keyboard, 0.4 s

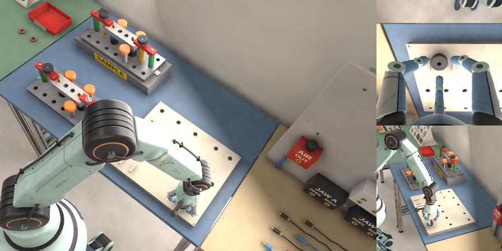R 165 1109 335, 0 100 0, -42 0 91, 51, tips 0 -33 146, 29 17 146, -29 17 146. Base. Camera 1149, 14 86 50, 99 -16 0

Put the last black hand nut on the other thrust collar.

> f15
